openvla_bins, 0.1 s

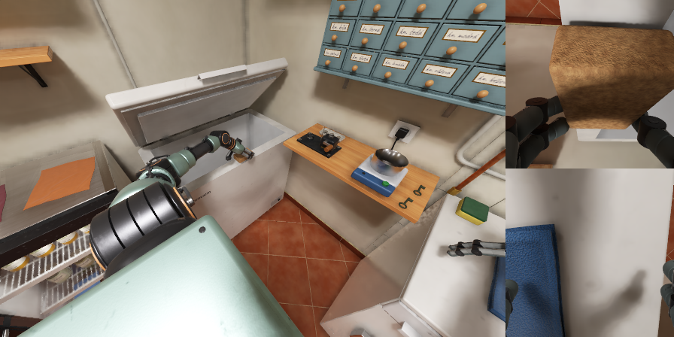R 613 266 430, 0 72 69, -65 -52 55, 126, tips 0 -75 146, 12 74 147, -12 74 147. L -28 -90 946, 51 18 84, -66 -54 52, 54, tips 0 45 148, 12 -26 148, -12 -26 148. Camera 1412, 0 -72 -69

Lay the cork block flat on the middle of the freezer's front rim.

128 128 128 128 128 128 255 128 128 128 128 128 128 128 128 128 128 129 129 128 128 128 80 128 128 128 128 128 128 128 128 128
